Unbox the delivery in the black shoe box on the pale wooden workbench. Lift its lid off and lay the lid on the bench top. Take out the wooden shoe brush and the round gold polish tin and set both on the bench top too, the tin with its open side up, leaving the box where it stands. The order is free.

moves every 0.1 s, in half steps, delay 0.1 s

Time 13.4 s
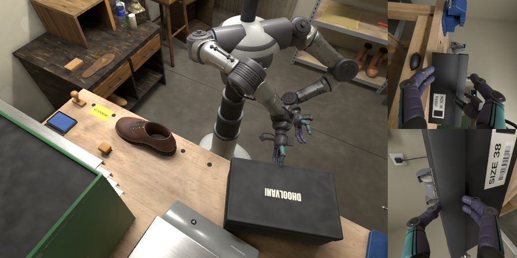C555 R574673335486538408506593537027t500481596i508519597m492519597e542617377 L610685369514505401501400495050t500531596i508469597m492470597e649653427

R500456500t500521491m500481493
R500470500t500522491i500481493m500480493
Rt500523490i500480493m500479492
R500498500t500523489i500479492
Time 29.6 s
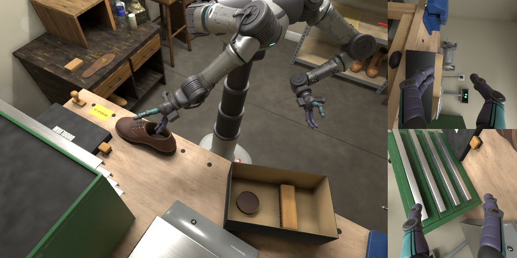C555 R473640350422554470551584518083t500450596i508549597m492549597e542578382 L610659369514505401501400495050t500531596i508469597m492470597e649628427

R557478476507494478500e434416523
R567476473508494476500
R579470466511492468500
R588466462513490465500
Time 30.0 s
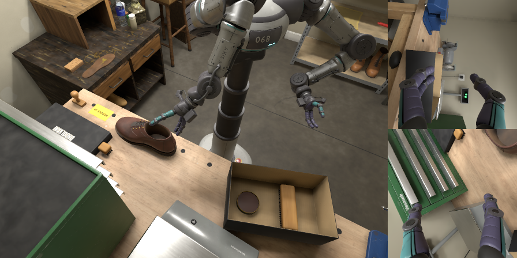C555 R487635344434569470564572526083t500450596i508549597m492549597e530561388 L610659369514505401501400495050t500531596i508469597m492470597e649628427

R592466461513488465500
R592466461511488466500
R590466462511490466500
R590468462511490466500
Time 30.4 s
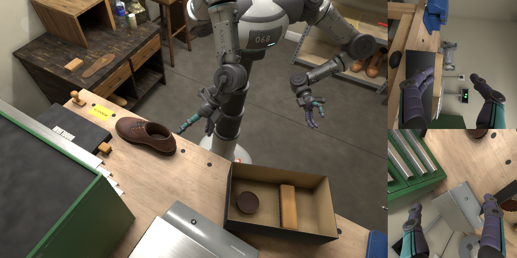C555 R508627336458586472578550537083t500450596i508549597m492549597e515555389 L610659369514505401501400495050t500531596i508469597m492470597e649628427

R590470462510490464500
R590468462510490464500
R590468460511490466500
R590468460511490466500
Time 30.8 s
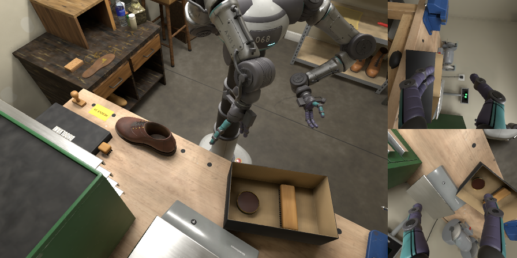C555 R528620327484596478585524546083t500450596i508549597m492549597e511560383 L610659369514505401501400495050t500531596i508469597m492470597e649628427

R591468459511490466500
R564476472508494476500
R524490489502498489500
hold
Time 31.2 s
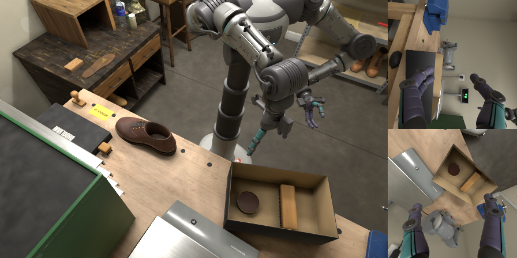C555 R547614319508599486585500553083t500450596i508549597m492549597e518571375 L610660369514505401501400495050t500531596i508469597m492470597e649628427

R498498501
hold
hold
R500500500
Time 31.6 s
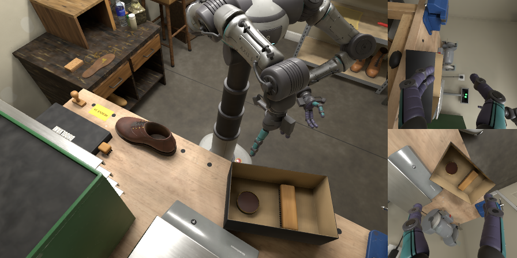C555 R547614319510598486585499553083t500450596i508549597m492549597e518571375 L610659369514505401501400495050t500531596i508469597m492470597e649628427

R498506501e500508500 L498506501e500506500
R498516501e500518500 L500516500e500518500
R500526500e500528500 L500526500e501528502
R500534500e500534500 L500536500e500534500
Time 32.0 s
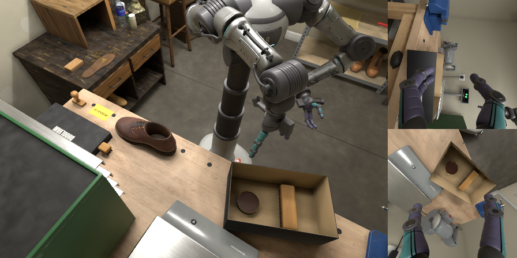C555 R547616319510598485585500553083t500450596i508549597m492549597e518573375 L610661369514505401501400495050t500531596i508469597m492470597e649630427

R500544500e498538501 L500544500e499540498
R501548502e497540499 L500548500e497542499
R501544502e498538501 L501544502e500540500
R498538501e500538500 L501538502e500538500
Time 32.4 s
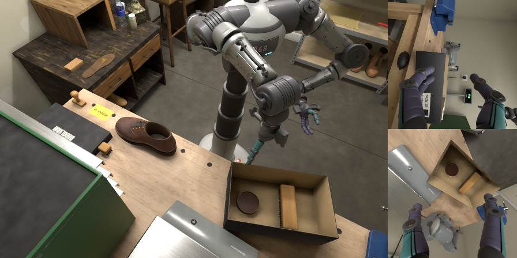C555 R547625319510598485585500553083t500450596i508549597m492549597e518582375 L610671369514505401501400495050t500531596i508469597m492470597e648638427

R498538501e500540500 L500536500e500538500
R500540500e500540500 L498538501e500540500
R500536500e500538500 L498538501e500538500
R500534500e500538500 L500536500e500536500
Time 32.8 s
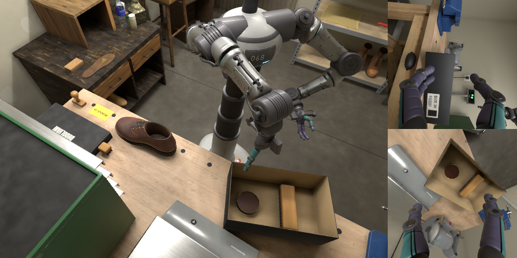C555 R547635319510598485585500553083t500450596i508549597m492549597e518590375 L610680369514505401501400495050t500531596i508469597m492470597e648647427

R500534500e500538500 L500534500e503536501
R500538500e500538500 L500538500e501538502
R501538502e500536500 L500538500e500538500
R499536503e501536502 L500536500e502536499
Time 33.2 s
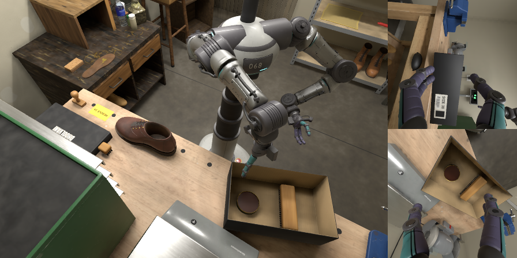C555 R547643319510598485585500553083t500450596i508549597m492549597e518599375 L610688369514505401501400495050t500531596i508469597m492470597e648656427

R498536501e500540500 L501538502e502538499
R500538500e500542500 L501538502e501540502
R500538500e500540500 L500538500e501540502
R500540500e500540500 L498540501e500540500
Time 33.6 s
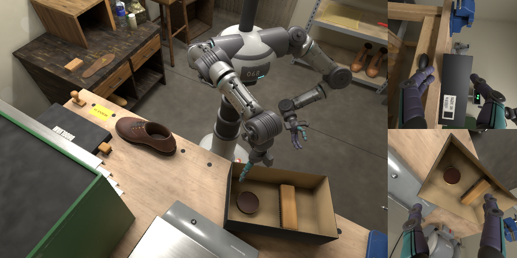C555 R547651319510598485585500553083t500450596i508549597m492549597e518608375 L610697369514505401501400495050t500531596i508469597m492470597e648664427

R500540500e500540500 L498540501e499540498
R500538500e500540500 L500538500e500538500
R500538500e500538500 L500538500e500538500
R498536501e500536500 L500536500e500536500
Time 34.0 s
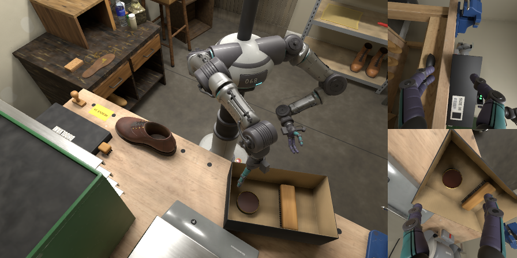C555 R547660319510598485585500553083t500450596i508549597m492549597e518617375 L610706369514505401501400495050t500531596i508469597m492470597e648673427

R499532503e501536502 L500530500e503534501
R501524502e501536502 L500522500e505530502
R500512500e503524501 L500514500e503518503
R500504500e500506500
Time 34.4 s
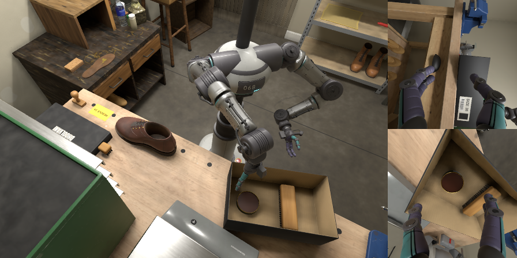C555 R547667319510598485585500553083t500450596i508549597m492549597e518625375 L610713369514505401501400495050t500531596i508469597m492470597e649681427

hold
hold
hold
hold
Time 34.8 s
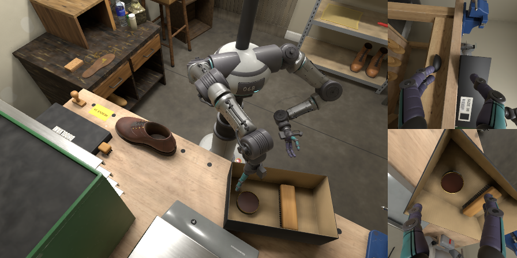C555 R547668319510598485585500553083t500450596i508549597m492549597e518625375 L610713369514505401501400495050t500531596i508469597m492470597e649682427

R503536492500510500500
R508570486500520500500
R511582483500522500500 L500500500
R511580485500520500500
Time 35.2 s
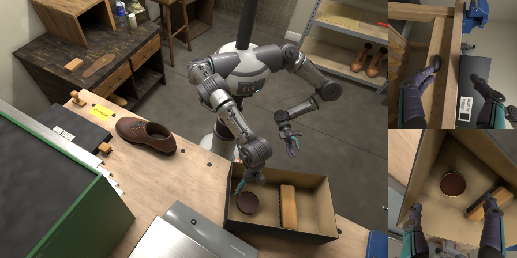C555 R548678317508598485590500545083t500450596i508549597m492549597e519629374 L610713369514505401501400495050t500531596i508469597m492470597e649682427

R510578486500518500500
R507572489498512501500
R503558492498506501500
R500544496
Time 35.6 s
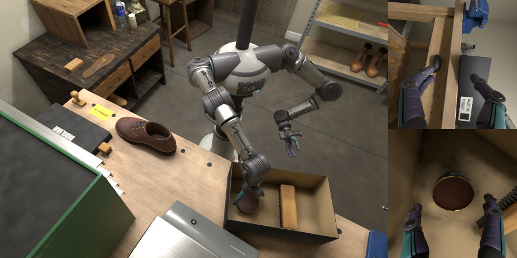C555 R550695314506598483594500534083t500450596i508549597m492549597e523639370 L610713369514505401501400495050t500531596i508469597m492470597e649682427

R501534497
R502526499
R500514500
hold
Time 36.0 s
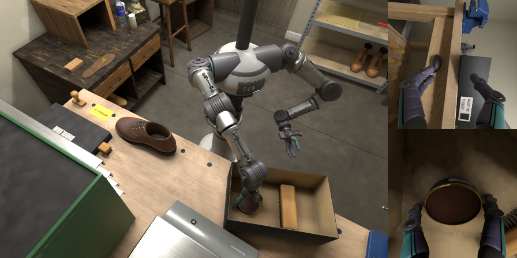C555 R550702314506598483594500534083t500450596i508549597m492549597e525644369 L610713369514505401501400495050t500531596i508469597m492470597e649682427

hold
R500500500t500502500i500498500m500498500
Rt500505500i500495500m500495500
Rt500505500
Rt500505500i500497499m500496499
Rt500504500i500497499m500496499
Rt500503500i500496500m500496500
Rt500503500i500496500m500495500
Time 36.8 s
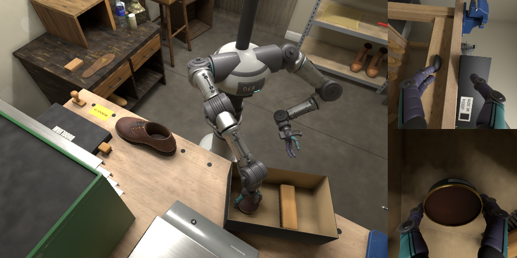C555 R550702314506598483594500534073t500457596i508542597m492542597e525645369 L610713369514505401501400495050t500531596i508469597m492470597e649682427

Rt500501500i500495500m500495500
Rt500499500i500499500m500499500
Rt500510502i500495501m500494501
Rt500521501i500488501m500487501
Rt500527500i500481501m500481501
Rm500480501
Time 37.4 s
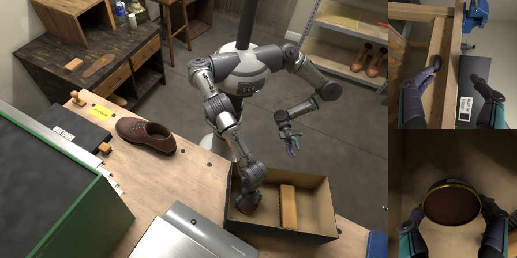C555 R550702314506598483594500534069t500459596i508540597m492540597e525645369 L610713369514505401501400495050t500531596i508469597m492470597e649682427

Rt500526498i500479500m500478500
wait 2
R498482501
R499462503
R498436507
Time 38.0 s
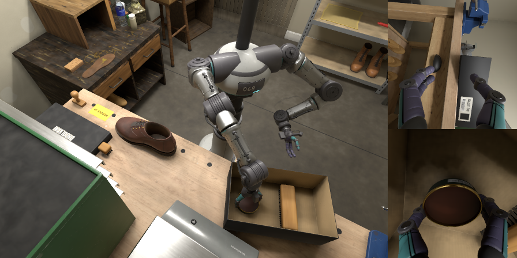C555 R550699314506598483594500534068t500460596i508539597m492539597e524644369 L610713369514505401501400495050t500531596i508469597m492470597e649682427

R497412508
R497402508
R495404510
R481412512
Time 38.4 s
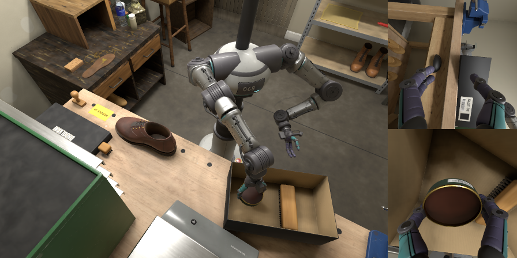C555 R550680315506598483594500534068t500460596i508539597m492539597e523634372 L610713369514505401501400495050t500531596i508469597m492470597e649682427

R458426514500496500500
R431456515500494500500
R411486519501492502500
R403500520502490499500
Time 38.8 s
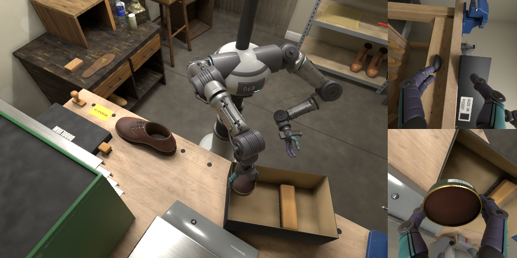C555 R538667318506598483593500537068t500460596i508539597m492539597e516624376 L610713369514505401501400495050t500531596i508469597m492470597e649682427

R401504520502490499500
R400504518500492500500
R400502518500492500500
R401502520500490500500
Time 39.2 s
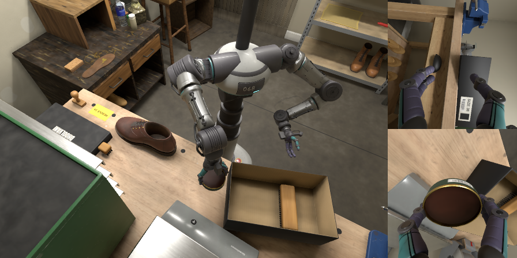C555 R516668323508598484590500543068t500460596i508539597m492539597e498618381 L610713369514505401501400495050t500531596i508469597m492470597e649682427

R401502520501492502500
R402504518501492502500
R406510518500492500500
R420532515500492500500e445528519
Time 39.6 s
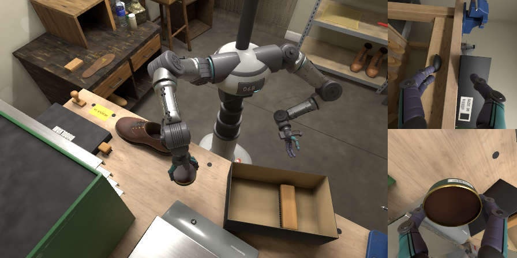C555 R494669327509599485587500549068t500460596i508539597m492539597e484619387 L610713369514505401501400495050t500531596i508469597m492470597e649682427

R440556512
R466574506500498500500
R488584502
R498586501
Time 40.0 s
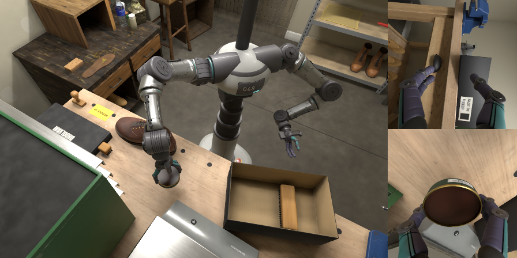C555 R483683329509599486585500552068t500460596i508539597m492539597e474625389 L610713369514505401501400495050t500531596i508469597m492470597e649682427

R500582500
R500560500
R500536500
R503526501
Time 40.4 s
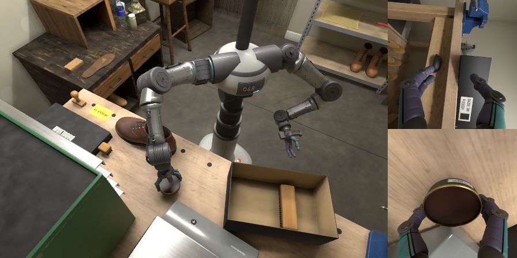C555 R483699329509599486585500552068t500460596i508539597m492539597e473632385 L610713369514505401501400495050t500531596i508469597m492470597e649682427

R502522499
R500512500
hold
hold
